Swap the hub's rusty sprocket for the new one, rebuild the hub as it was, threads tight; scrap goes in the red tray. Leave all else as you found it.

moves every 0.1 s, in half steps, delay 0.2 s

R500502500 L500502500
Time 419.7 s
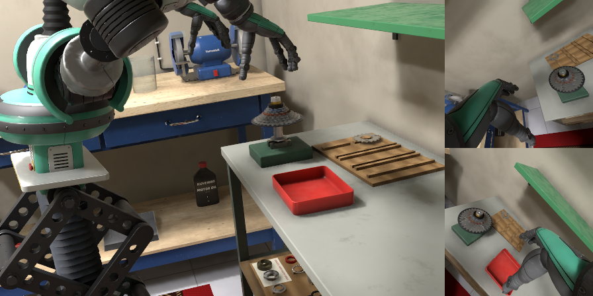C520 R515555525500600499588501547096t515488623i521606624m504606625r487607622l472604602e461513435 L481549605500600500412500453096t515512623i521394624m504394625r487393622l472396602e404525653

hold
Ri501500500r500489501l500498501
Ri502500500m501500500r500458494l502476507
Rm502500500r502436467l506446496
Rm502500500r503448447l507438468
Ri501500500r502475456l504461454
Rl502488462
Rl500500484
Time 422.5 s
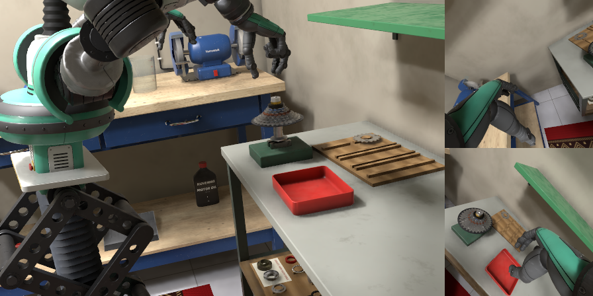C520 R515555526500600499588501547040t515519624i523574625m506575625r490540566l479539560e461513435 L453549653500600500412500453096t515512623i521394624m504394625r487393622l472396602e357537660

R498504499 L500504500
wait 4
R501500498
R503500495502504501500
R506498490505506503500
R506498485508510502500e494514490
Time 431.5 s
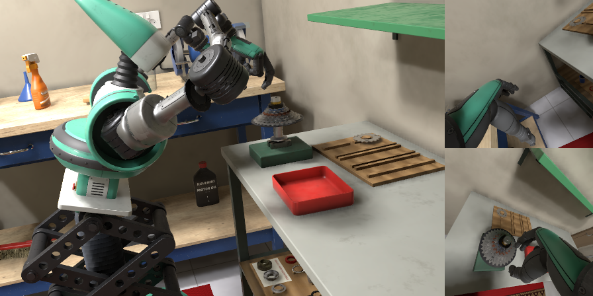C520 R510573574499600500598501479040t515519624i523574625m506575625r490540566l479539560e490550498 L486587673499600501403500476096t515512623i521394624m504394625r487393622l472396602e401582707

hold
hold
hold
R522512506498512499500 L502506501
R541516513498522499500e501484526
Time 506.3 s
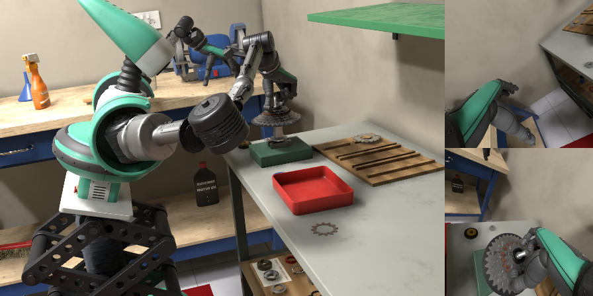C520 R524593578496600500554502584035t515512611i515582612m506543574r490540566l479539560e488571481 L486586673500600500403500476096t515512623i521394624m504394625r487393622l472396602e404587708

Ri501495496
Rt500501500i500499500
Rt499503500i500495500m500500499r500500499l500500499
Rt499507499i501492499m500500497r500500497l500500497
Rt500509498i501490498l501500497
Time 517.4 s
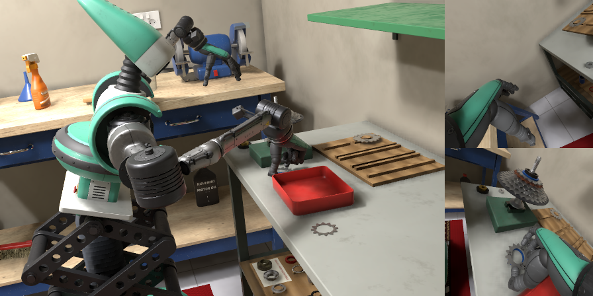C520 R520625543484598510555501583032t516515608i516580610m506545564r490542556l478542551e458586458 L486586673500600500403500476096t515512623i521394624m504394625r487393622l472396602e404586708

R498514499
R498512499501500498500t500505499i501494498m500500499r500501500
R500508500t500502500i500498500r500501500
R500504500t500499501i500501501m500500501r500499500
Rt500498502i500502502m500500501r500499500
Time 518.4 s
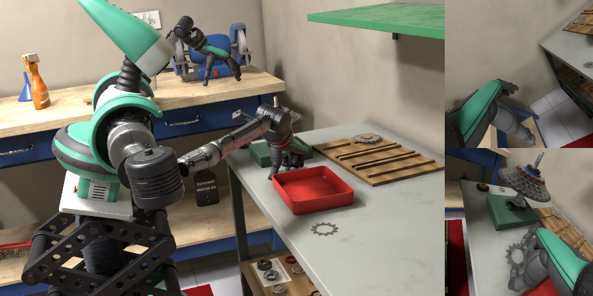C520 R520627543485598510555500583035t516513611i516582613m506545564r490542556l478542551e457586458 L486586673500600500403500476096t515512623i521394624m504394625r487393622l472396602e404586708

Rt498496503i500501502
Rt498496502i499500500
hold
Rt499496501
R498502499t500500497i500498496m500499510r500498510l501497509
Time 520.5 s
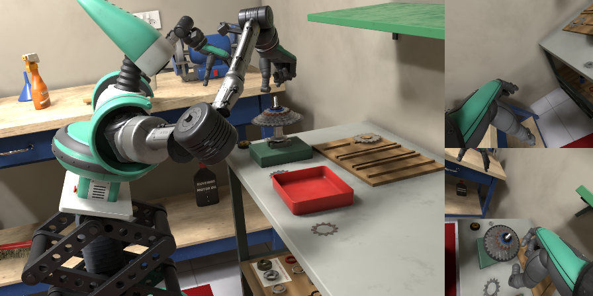C520 R522575563496600502553501585025t516519607i517575607m506544574r490540566l479539560e483572475 L486586673500600500403500476096t515512623i521394624m504394625r487393622l472396602e403586708

R506548541
R504562514501500498500
R503564499
R502554497
R501534498
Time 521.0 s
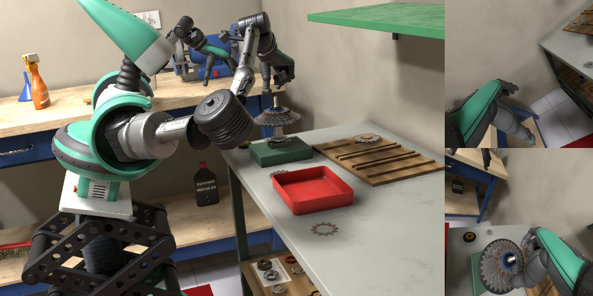C520 R523583579500600499553501585025t516519607i517575607m506544574r490540566l479539560e490571484 L486587673500600500403500476096t515512623i521394624m504394625r487393622l472396602e403586708

hold
hold
hold
R498514499
R498524499502500501500m500500501
R498528499
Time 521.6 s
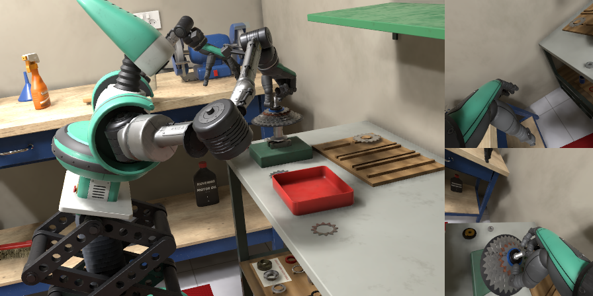C520 R524590578500600500553500585025t516519607i517575607m506544574r490540566l479539560e489574482 L486586673500600500403500476096t515512623i521394624m504394625r487393622l472396602e403586708

R498518499
R497510501
hold
hold
Rt501502500i500498501
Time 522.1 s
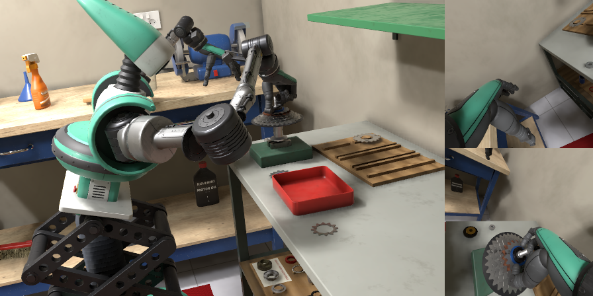C520 R524594578499600501553499585025t516519607i517575607m506544574r490540566l479539560e489576481 L486586673500600500403500476096t515512623i521394624m504394625r487393622l472396602e403586708

Rt501504500i500495501
hold
Rt500503500i500495500
Rt499498500i500499500
Rt500501499i501497499m500500498r500500499l500500498
Rt500502499i501496498m500500497r500500497l501500497
R498498499i501495498m500500497
R498492499t500503499m500500497r500500497l501501497
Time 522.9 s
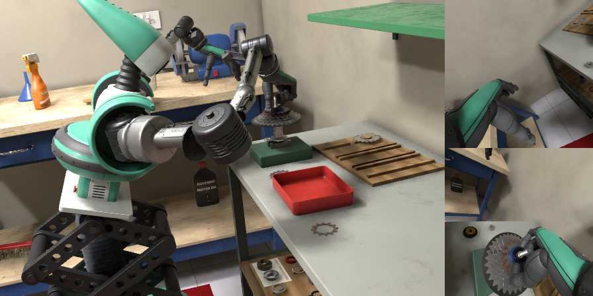C520 R524594578499600501553499585021t516521606i517571608m506544574r490540566l478539559e489576481 L486587673500600500403500476096t515512623i521394624m504394625r487393622l472396602e403586708

R497486501m500500497r500500497e499484502
R497482501m500500497l500500498e499484502
R497478501m500500497r500500497l500500498
R497468501
R496456500m500500497r500501497l500501498
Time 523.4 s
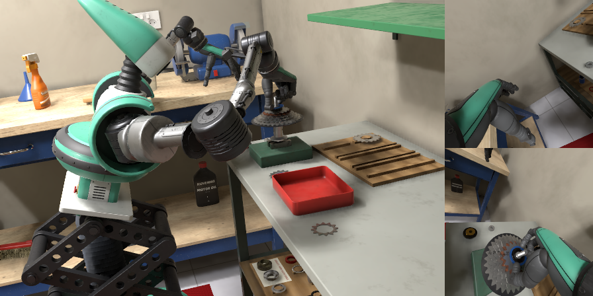C520 R524592578499600501553500585021t517521606i517571607m506544570r490540561l479540555e489575481 L486587673500600500403500476096t515512623i521394624m504394625r487393622l472396602e404587708

R496448500t499502499i500496499m500500497
R497446501t499501499m500500498r499501500l500501500
R498452499m500500501l500500501
R498470499r500500502
R498490499
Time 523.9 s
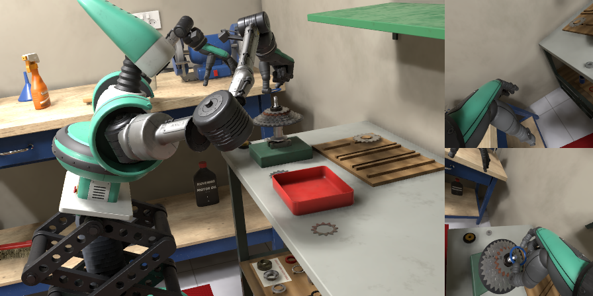C520 R523580578500600501553499585021t516521606i517571608m506544566r490541559l479541553e490571484 L486586673500600500403500476096t515512623i521394624m504394625r487393622l472396602e404587708

hold
hold
R510502483
R522504462
R535506437e479510469
R544508422e475514464
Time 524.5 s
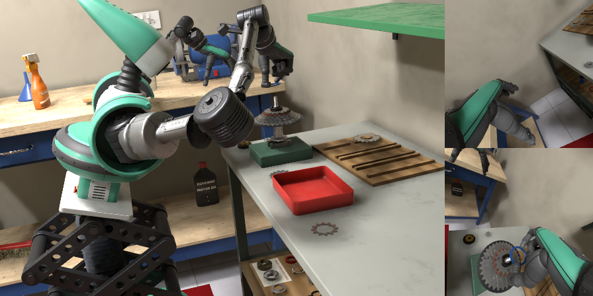C520 R524577577500600501553499585021t516521606i517571608m506544568r490541560l478541554e490569485 L486586673500600500403500476096t515512623i521394624m504394625r487393622l472396602e404587708

R550512411e473520463
R551526409e471526462
R546548418e469526463
R537570434e469528466
R523592458e468532467
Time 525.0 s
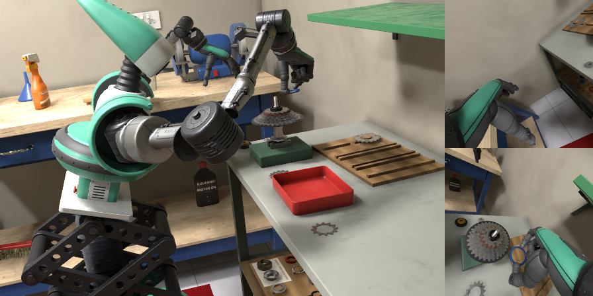C520 R535579558500600501553499585021t516521606i517571608m506544568r490541560l478541554e484574475 L486586673500600500403500476096t515512623i521394624m504394625r487393622l472396602e404586708

R513604478e475528476
R505608491
R501610498
R500610500
R500604500
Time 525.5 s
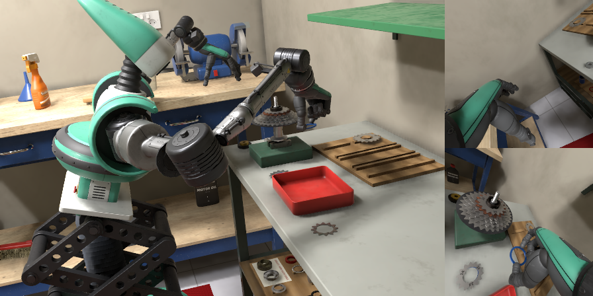C520 R540602547499600501553499585021t516521606i517571608m506544568r490541560l478541554e476582468 L486586673500600500403500476096t515512623i521394624m504394625r487393622l472396602e404586708

R500588500
R499568502
R500544500
R498528499i500497500
R498514499t500501500i500499500
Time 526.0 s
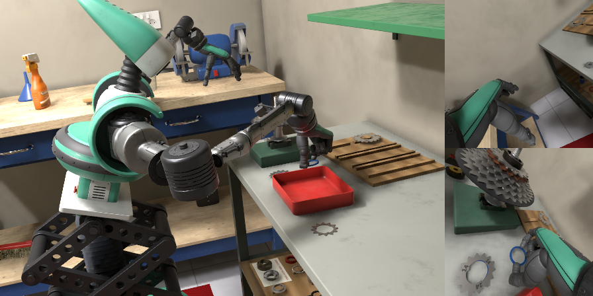C520 R540626548499600501553499585021t516521606i517571608m506544568r490541560l478541554e472588465 L486586673500600500403500476096t515512623i521394624m504394625r487393622l472396602e404586708

Rt500499500i500501500
R500504500t500498500
Rt500497500i500503500
hold
hold
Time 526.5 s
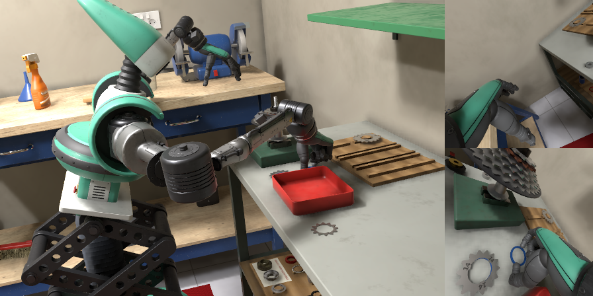C520 R540629547499600501553499585022t516520606i517572608m506544568r490541560l478541554e472588465 L486586673500600500403500476096t515512623i521394624m504394625r487393622l472396602e404586708

Ri499502500
Ri499502500
Ri499502500
hold
Rt499500500
hold
R500500500t498497501i499504501
R500484500t499491508i498510508m500500503r500500502l500499502
R500464500i498511509m500499505r500499504l501498503
R500442500t500495506i499505506m500499505r500499505
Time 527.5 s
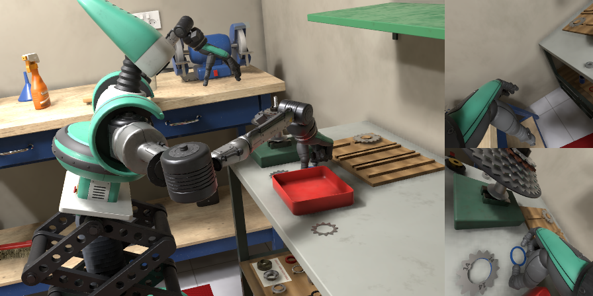C520 R540629547499600501553499585029t515517607i516577608m506544568r490541560l478540554e472588465 L486586673500600500403500476096t515512623i521394624m504394625r487393622l472396602e404586708

R500424500i500499501m500500504r500499503l501499502e509478505
R500406500499500502500i501497499r500500502l500500502
R497396501
R497392501
R496392502l500500501
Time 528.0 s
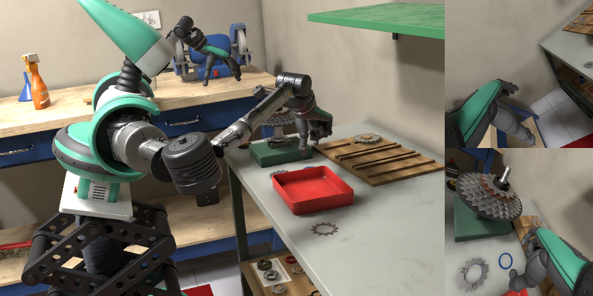C520 R540610547499600501553500585038t515510615i515584615m506544574r490540565l479539558e474584466 L486586673500600500403500476096t515512623i521394624m504394625r487393622l472396602e404587708

R493392512
R485398526e532460533
R471418548
R458440571
R451466587499500502500
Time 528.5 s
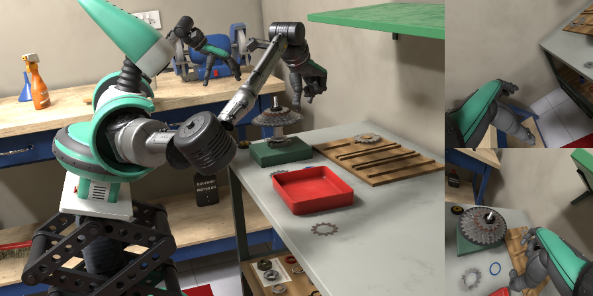C520 R538582551499600501553500585038t515510615i515583615m506544574r490540566l479539559e481577472 L486586673500600500403500476096t515512623i521394624m504394625r487393622l472396602e404587708

R447484594
R448498592e528476542
R452508581500500500500e521478538
R468530553e512494519
R486554524e503512499
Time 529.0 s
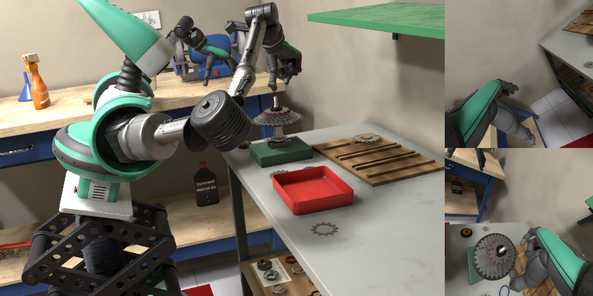C520 R526576573498600500553501585038t515510615i515583615m506544574r490540566l479539559e489570483 L486586673500600500403500476096t515512623i521394624m504394625r487393622l472396602e404587708

R500564504
R503556499
R500540500
R500526500
R500514500
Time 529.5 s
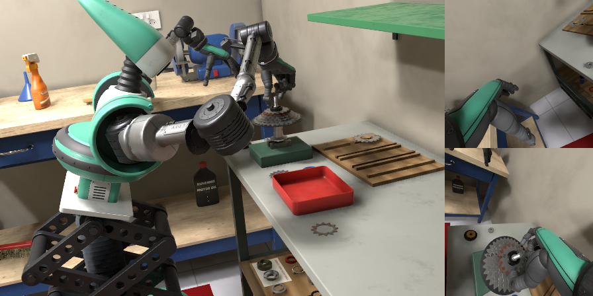C520 R523588578498600500553501585038t515510615i515583615m506544574r490540566l479539559e490573483 L486586673500600500403500476096t515512623i521394624m504394625r487393622l472396602e404587708

hold
hold
hold
R497512501
R497520498m500499502
R497524498
